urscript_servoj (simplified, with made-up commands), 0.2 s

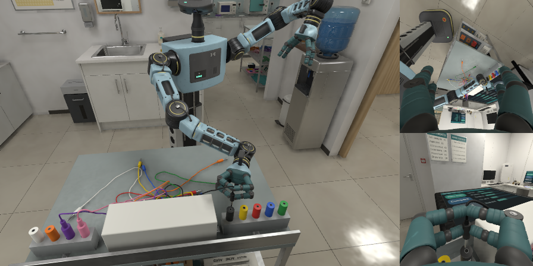R joints 63 19 -83 52 -20 -90 -164, 690 -344 187, 56 -83 1, -83 -56 2, 0, tips 19 -4 106, 19 5 107, -19 11 107, -19 -11 106. L joints 147 52 -124 87 -37 93 31, 452 228 446, -1 -41 -91, 100 -3 0, 112, tips 19 66 131, 19 -66 131, -19 -66 131, -19 66 131. Torso joints 766. Base. Camera 991 -684 734, -66 49 -57, 60 80 -1
right: servoj([1.0996, 0.3331, -1.4473, 0.8996, -0.3418, -1.5730, -2.8538])
right: rq_move(255)
right: set_thumb([0.019, -0.004, 0.106])
right: set_index([0.019, 0.005, 0.107])
right: set_middle([-0.019, 0.011, 0.107])
right: set_ring([-0.019, -0.011, 0.106])
left: servoj([2.5650, 0.9002, -2.1684, 1.5149, -0.6496, 1.6310, 0.5396])
left: rq_move(0)
left: set_thumb([0.019, 0.066, 0.131])
left: set_index([0.019, -0.066, 0.131])
left: set_middle([-0.019, -0.066, 0.131])
left: set_ring([-0.019, 0.066, 0.131])
set_torso([0.766])
set_base([0.000, 0.000, 0.0000])

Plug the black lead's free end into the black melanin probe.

right: servoj([1.0884, 0.3092, -1.4578, 0.8447, -0.3515, -1.5512, -2.8380])
right: set_thumb([0.019, 0.010, 0.093])
right: set_index([0.019, -0.016, 0.083])
right: set_middle([-0.019, -0.011, 0.083])
right: set_ring([-0.019, 0.011, 0.084])
left: servoj([2.5654, 0.9007, -2.1683, 1.5158, -0.6497, 1.6308, 0.5400])
set_base([0.000, 0.000, -0.0001])
